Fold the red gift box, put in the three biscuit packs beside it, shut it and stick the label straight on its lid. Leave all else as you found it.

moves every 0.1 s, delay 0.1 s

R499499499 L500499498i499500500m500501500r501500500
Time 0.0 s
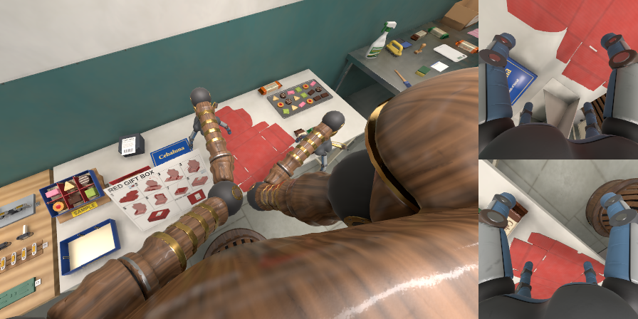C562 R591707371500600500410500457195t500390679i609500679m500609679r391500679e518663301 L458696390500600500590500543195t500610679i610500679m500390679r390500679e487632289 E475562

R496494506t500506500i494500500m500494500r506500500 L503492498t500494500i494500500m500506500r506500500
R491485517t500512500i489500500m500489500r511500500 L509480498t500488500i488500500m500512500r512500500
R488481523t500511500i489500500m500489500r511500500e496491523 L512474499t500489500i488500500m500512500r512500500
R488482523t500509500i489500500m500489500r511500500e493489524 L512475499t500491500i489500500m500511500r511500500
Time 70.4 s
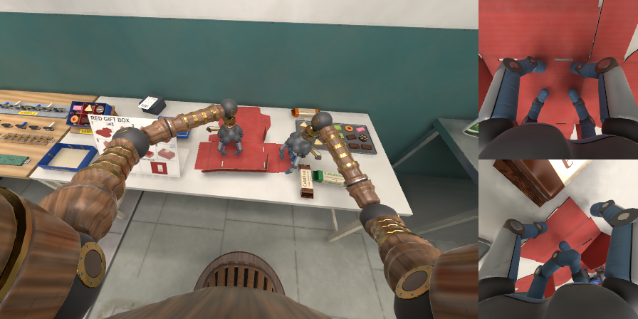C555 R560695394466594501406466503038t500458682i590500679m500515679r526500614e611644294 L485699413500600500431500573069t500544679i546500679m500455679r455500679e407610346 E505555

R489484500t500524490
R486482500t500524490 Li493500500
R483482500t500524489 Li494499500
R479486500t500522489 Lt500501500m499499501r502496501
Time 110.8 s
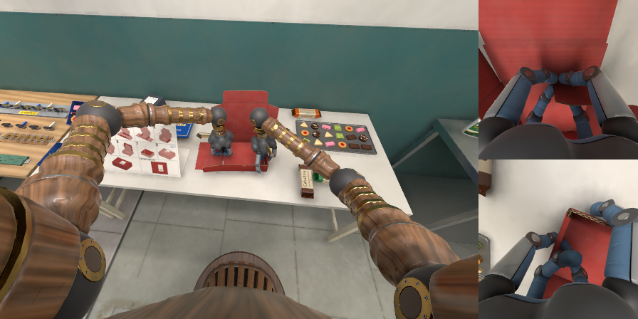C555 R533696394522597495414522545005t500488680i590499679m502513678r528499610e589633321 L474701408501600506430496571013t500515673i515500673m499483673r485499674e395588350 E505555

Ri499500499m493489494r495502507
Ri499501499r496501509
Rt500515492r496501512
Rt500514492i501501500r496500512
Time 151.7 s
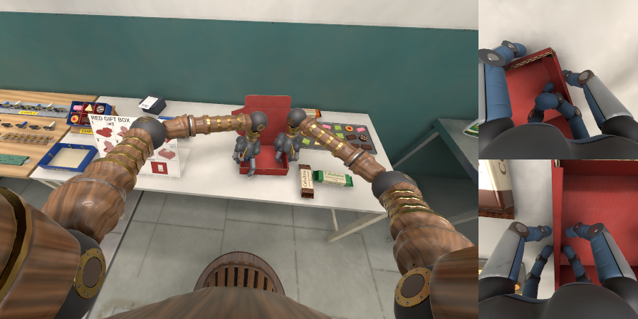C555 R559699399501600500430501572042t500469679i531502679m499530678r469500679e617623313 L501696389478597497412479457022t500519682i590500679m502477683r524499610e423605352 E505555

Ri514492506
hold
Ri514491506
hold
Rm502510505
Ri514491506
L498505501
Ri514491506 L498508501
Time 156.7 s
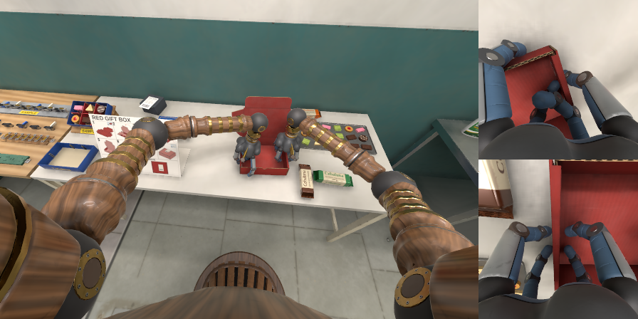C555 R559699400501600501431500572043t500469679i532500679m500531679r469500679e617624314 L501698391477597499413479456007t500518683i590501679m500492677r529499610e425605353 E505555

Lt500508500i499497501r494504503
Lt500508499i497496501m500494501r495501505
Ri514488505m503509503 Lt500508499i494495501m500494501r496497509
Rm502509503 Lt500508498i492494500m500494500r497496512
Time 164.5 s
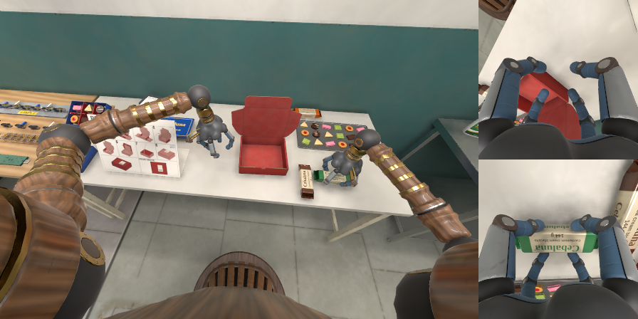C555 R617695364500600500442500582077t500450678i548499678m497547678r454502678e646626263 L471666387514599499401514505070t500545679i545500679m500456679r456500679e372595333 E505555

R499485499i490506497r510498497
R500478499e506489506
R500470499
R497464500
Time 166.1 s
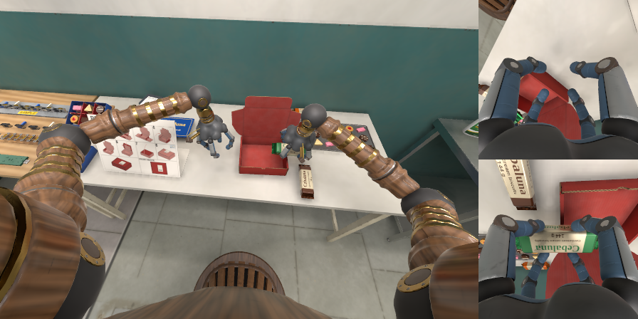C555 R558668388502596528435480574077t500451678i548500678m497547678r454503678e633622297 L472666387514599499401514505070t500545679i545500679m500456679r456500679e373595333 E505555

R441503524510497500500e465503532
R444505523510497499500e465503530
R459510519507498500500e471503521
R476513514504499500500
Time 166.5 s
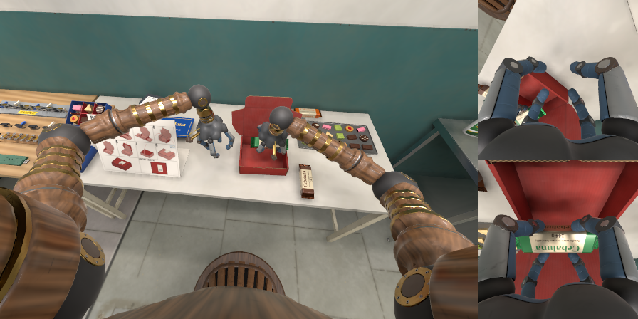C555 R533670399502592540432472568077t500451678i548500678m497547678r454503678e618623311 L472666387514599499401514505070t500545679i545500679m500456679r456500679e373595332 E505555

R491508507
R499502501
Rr510499497
hold
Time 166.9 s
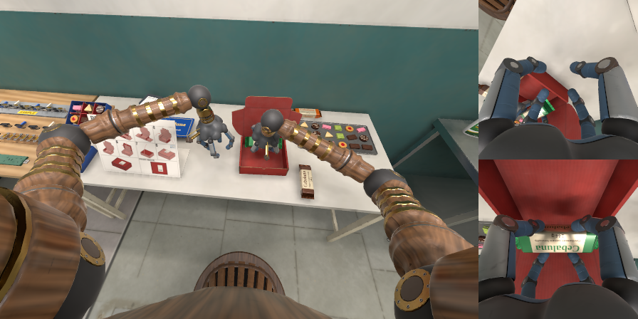C555 R528674402502591542432471567077t500451678i548500678m497547678r454503678e612625314 L472666387514599499401514505070t500545679i545500679m500456679r456500679e373595332 E505555

hold
R501499499501500500500
R501504501
R501513504
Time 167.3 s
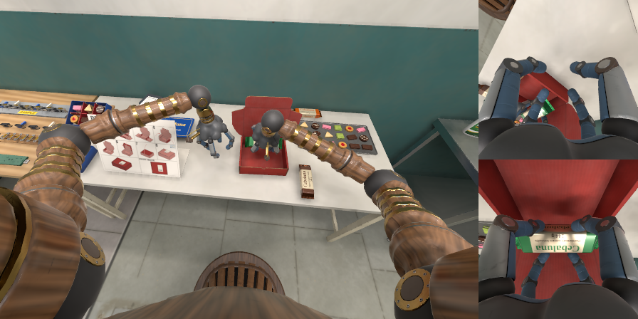C555 R528674402502591542432470567077t500451678i548500678m497548678r454504678e613625314 L472666387514599499401514505070t500545679i545500679m500456679r456500679e373595332 E505555

R501520507
R501524508
R501525508
R501525509e494504501
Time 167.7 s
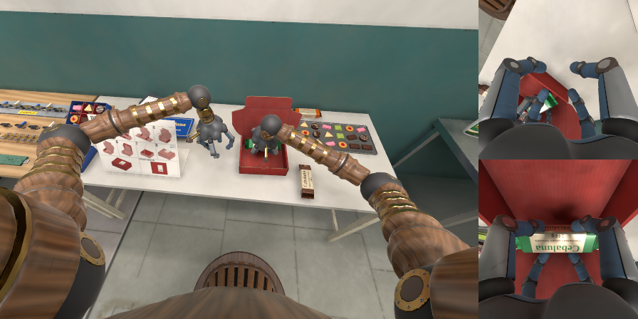C555 R529684406502591542432470567077t500451678i548500678m497548678r454504678e611627313 L472666387514599499401514505070t500545679i545500679m500456679r456500679e373595332 E505555

R501521507
R501514504
R500507501
hold
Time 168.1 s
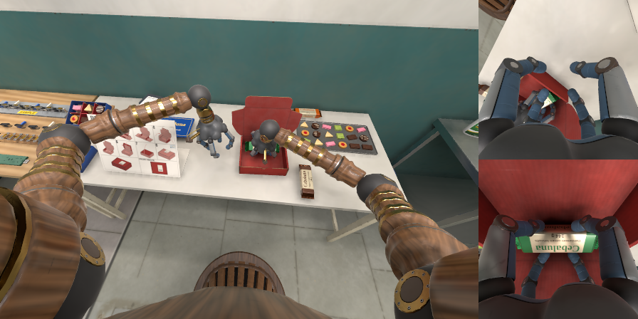C555 R529692409502591542432470567077t500451678i548500678m497548678r454504678e608629313 L472666387514599499401514505070t500545679i545500679m500456679r456500679e373595332 E505555

hold
R501498499
hold
Ri489506497m505489497r509497498
hold
R501499499
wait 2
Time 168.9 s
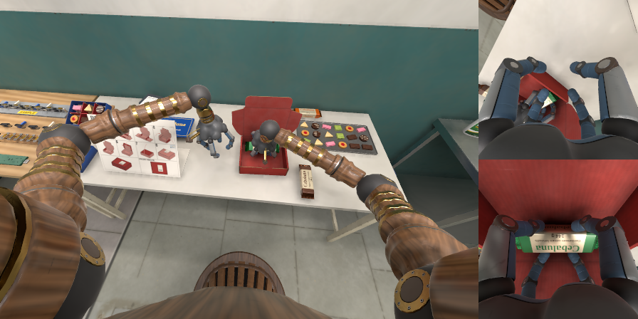C555 R529692409502590543432470567077t500451678i548500678m498548678r454504678e608630313 L472666387514599499401514505070t500545679i545500679m500456679r456500679e373595332 E505555

R501498498
hold
Rt500505499i492504498m504492498r507498498
Rt500502499i497502499m501497499r502499499
R500498497t500499500i501500500m500501500r499500500
R500496496t500499500i501500500m500501500r499500500
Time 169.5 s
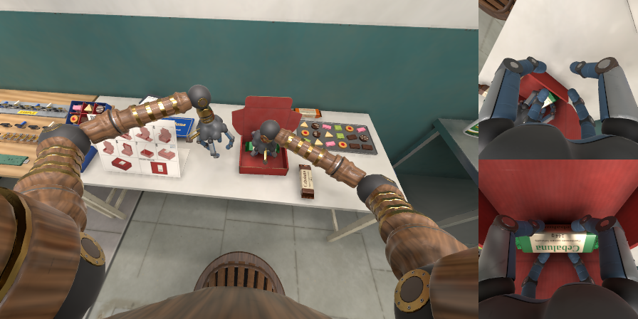C555 R529692409502590543432470567078t500451678i548500678m497548678r454504678e609630312 L472666387514599499401514505070t500545679i545500679m500456679r456500679e373595332 E505555

R500496496t500498500i502501500m501502500r498499500
R501496496t500498500i502501500m501502500r498499500
R501495496t500494500i506501500m501507500r492498500
R500492495t500488500i512501500m502512500r486497500
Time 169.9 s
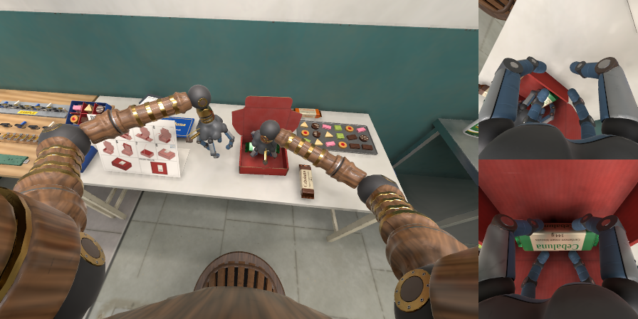C555 R529691408502590543432470567083t500448678i551499678m497551678r451504678e609630312 L472666387514599499401514505070t500545679i545500679m500456679r456500679e373595332 E505555

R500489494t500484500i517501500m502517500r482497500
R501483492i514500500m502514500r485497500
R500477490
R500471487e506490505
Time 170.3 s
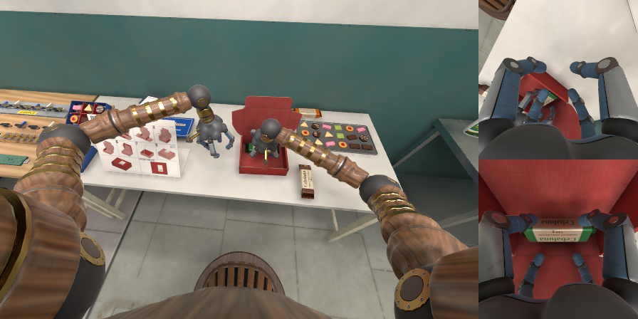C555 R529686406502590543432470567113t500433678i566500678m500566678r435501678e610629312 L472666387514599499401514505070t500545679i545500679m500456679r456500679e373595332 E505555

R502468485499500500500t500499501r498500501
R512477483497500500500
R523490479494500501500
R536495473491501501500
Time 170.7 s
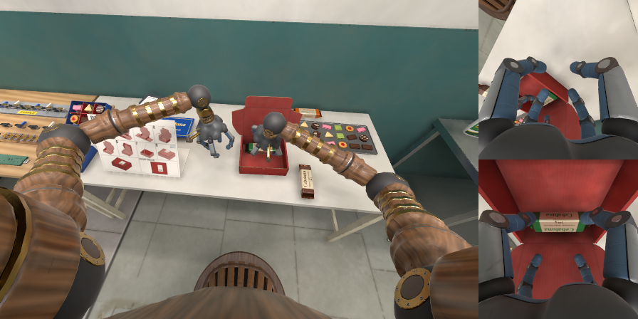C555 R531674399502591541432471567119t500430679i569500678m500569678r430500679e615626312 L472666387514599499401514505070t500545679i545500679m500456679r456500679e373595332 E505555

R544495468489501501500e527497478
R547496465488501501500e529495476
R548496465488502500500e527496474
R547496465488502500500e525496474
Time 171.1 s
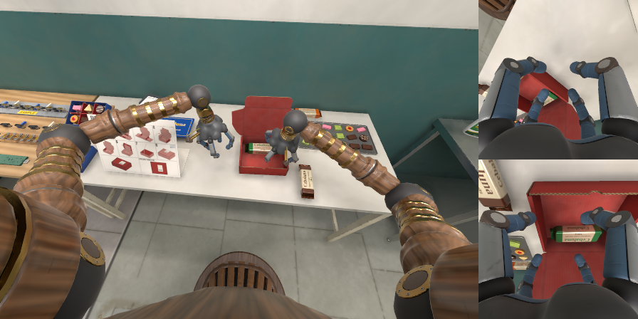C555 R548673386501596528433480572119t500430679i569500678m500569678r430500679e627625301 L472666387514599499401514505070t500545679i545500679m500456679r456500679e373595332 E505555

R547497465488501501500e524495473
R547500465488501500500e530483476
R546505466488501500500e530478477
R539520471489501500500e519491477
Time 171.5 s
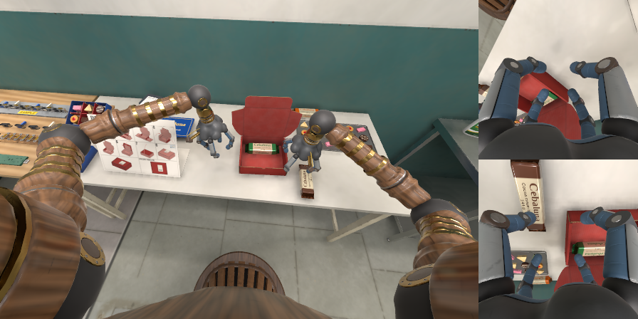C555 R569672371500599512435491575119t500430679i569500678m500569678r430500679e639622288 L472666387514599499401514505070t500545679i545500679m500456679r456500679e373595333 E505555

R529534478492501501500e508505478
R515536488495501500500
R505529496
R500516499
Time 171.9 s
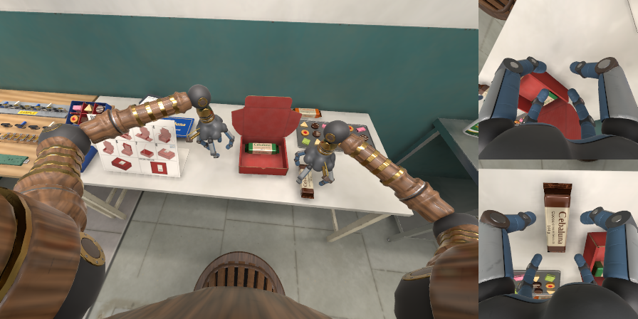C555 R581684361499600501436499577119t500430679i569500678m500569678r430500679e644622278 L471665387514599499401514505070t500545679i545500679m500456679r456500679e372595333 E505555

R500504499
hold
hold
R501503499500501500500t500503500i497500501m500497501r503500500
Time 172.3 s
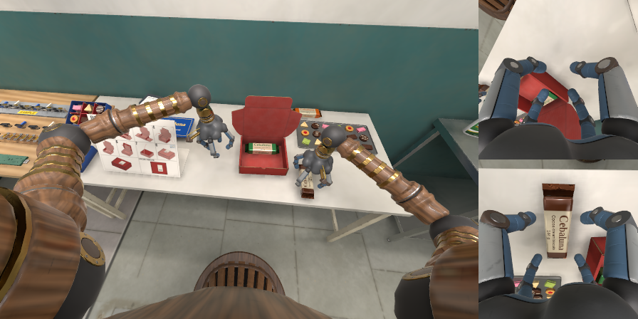C555 R582688361500600500436500577119t500430679i569500678m500569678r430500679e644623277 L472665387514599499401514505070t500545679i545500679m500456679r456500679e373595333 E505555

R502508499t500509500i492500501m500492501r508500500
R501512499500501500500t500512500i488500501m500488501r512500500
R500513499t500512500i488500500m500488500r512500500
R499511499t500513500i488500500m500487500r513500500
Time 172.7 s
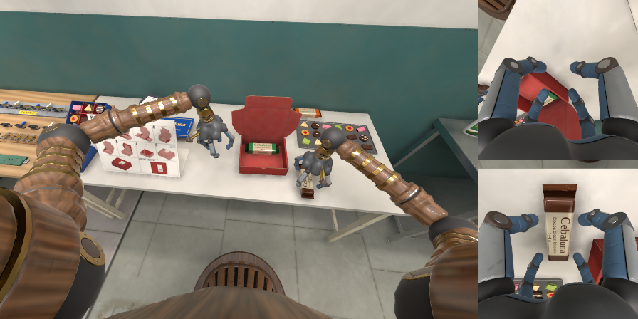C555 R582691361500600500437500577105t500438679i563500679m500563679r436500679e643625276 L472665387514599499401514505070t500545679i545500679m500456679r456500679e373595333 E505555

R499507499t500513500i487500500m500487500r513500500
Rt500513500i487500500m500487500r513500500
Rt500502499i498500499m500498499r502500499
Rt500504497i493498497m499494497r506501497
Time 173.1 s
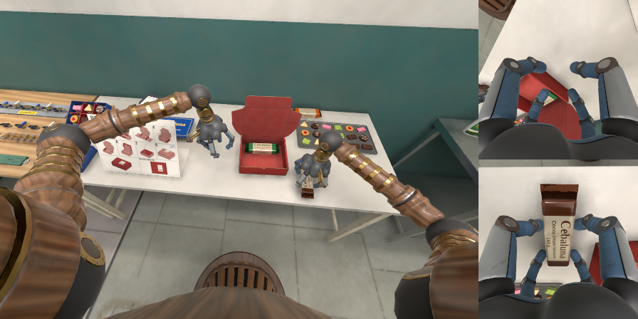C555 R582695361500600500437500578080t500451680i552501680m501551680r449500680e642626276 L472665387514599499401514505070t500545679i545500679m500456679r456500679e373595333 E505555

R500500499t500507496i488497495m498489495r510501496
Rt500510497i486497496m498486496r513502496
Rm498488496
Rm498489497
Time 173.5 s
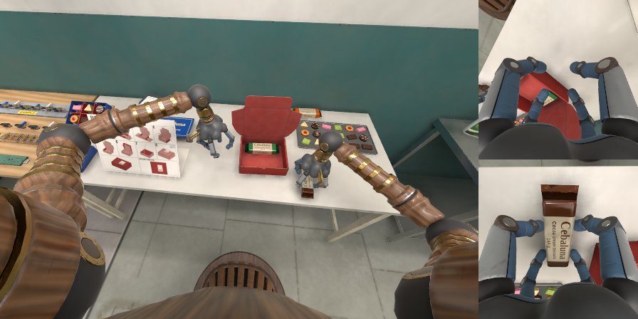C555 R582695361500600500437500578076t500452678i550501678m501548678r451499678e642626276 L472665387514599499401514505070t500545679i545500679m500456679r456500679e373595333 E505555

hold
Ri487496496r511503497
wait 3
Ri488495496r511504497
hold
hold
Ri487494496m497489497
hold
hold
R499498499
hold
R499499499
Ri487493496m496489497r510505497
hold
R500495499
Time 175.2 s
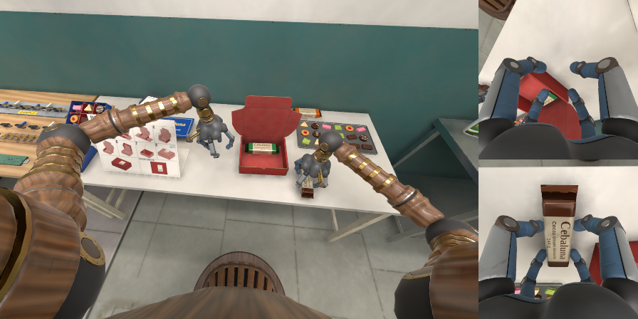C555 R582695361500600500437500578076t500452679i550501678m501548678r451500678e642626276 L472665387514599499401514505070t500545679i545500679m500456679r456500679e373595333 E505555

R500491499
R500485499
R499479499
R499471499
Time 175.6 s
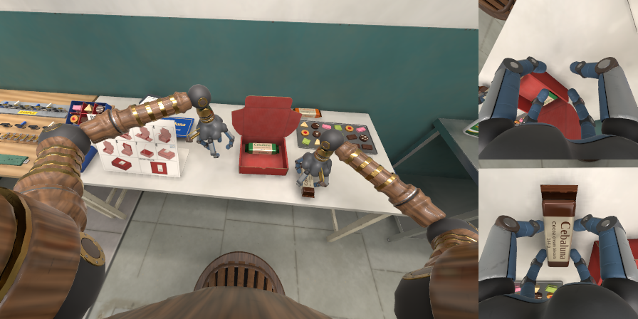C555 R582692361500600500437500578076t500452679i550500678m501548678r451500678e643625276 L472665387514599499401514505070t500545679i545500679m500456679r456500679e373595333 E505555

R499464500500501500500i488492496m495490497e505486511
R494459502499504499500e509473521
R488457505498509499500e511456535
R478469510497516497500e503454546
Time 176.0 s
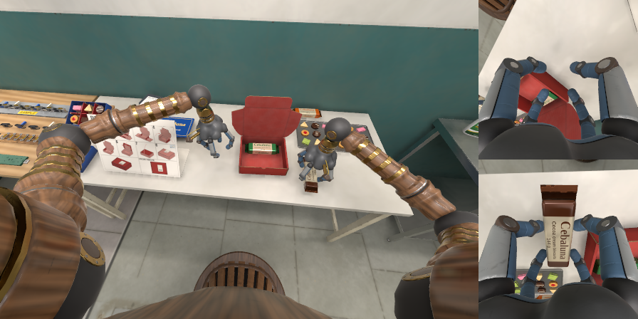C555 R581677362500600500439501579076t500452679i550500678m501548678r451500678e646618281 L472665387514599499401514505070t500545679i545500679m500456679r456500679e372595333 E505555

R471483515495522496500e489464552
R467493516495525496500e480476550
R467496516495525496500e477479546
R468497515495525496500e473487541
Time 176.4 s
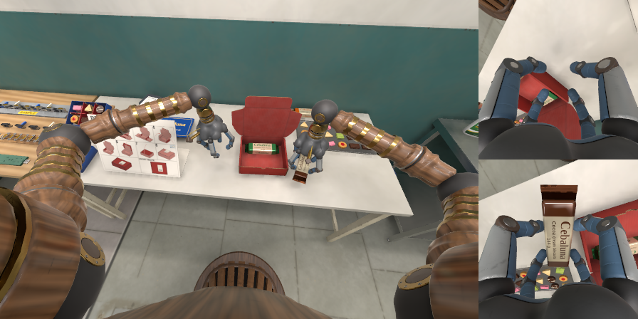C555 R570668367505600493467509594076t500452679i550500678m501548678r451500678e643602301 L472666387514599499401514505070t500545679i545500679m500456679r456500679e373595333 E505555

R469498515496525496500e471490537
R469500515496524497500m494490497r510506497e471488535
R469499516496524497500e469492532
R469500516496525496500e466501528
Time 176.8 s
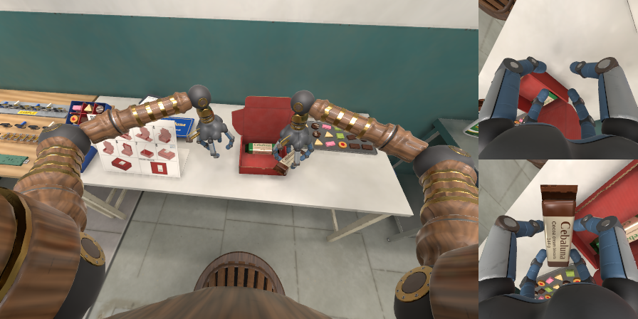C555 R556668374507598483505517598076t500452679i550500678m501548678r451500678e631596318 L472666387514599499401514505070t500545679i545500679m500456679r456500679e373595332 E505555

R469501515496525496500e465505525
R469501515496524496500
R469501515496524496500
R470502514496525496500
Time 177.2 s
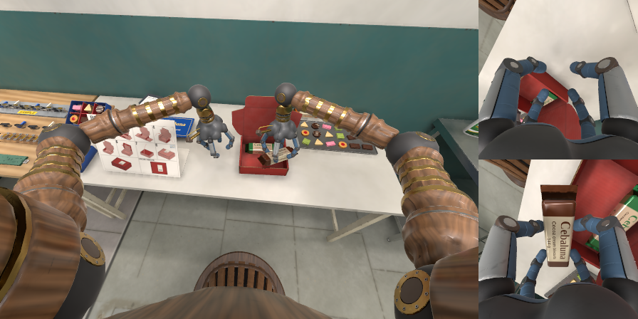C555 R542668381505596473542522588076t500452679i550500678m501548678r451500678e616597329 L472665387514599499401514505070t500545679i545500679m500456679r456500679e373595332 E505555

R472504513496524496500
R479510509497517497500e474503511
R487513504499510499500m493490497
R495508501500505500500
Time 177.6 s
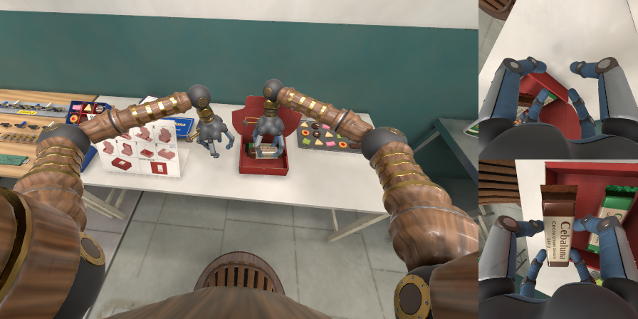C555 R530671386500594466570524567076t500452679i550500678m501548678r451500678e603599335 L472666387514599499401514505070t500545679i545500679m500456679r456500679e373595332 E505555

R499502499
hold
hold
R501499499501500500500
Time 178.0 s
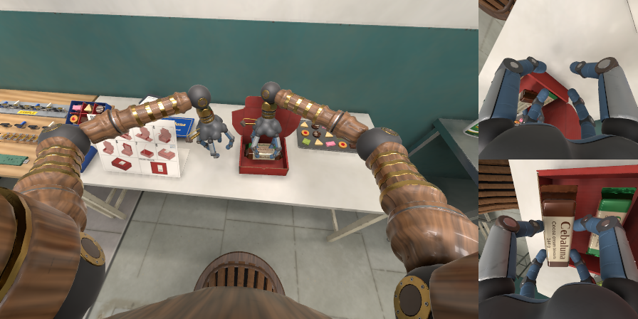C555 R528674387499594465574524563076t500452679i550500678m501548678r451500678e601600335 L472666387514599499401514505070t500545679i545500679m500456679r456500679e373595332 E505555

hold
R501503499503500500500
R501510501507500500500
R501516502509500500500
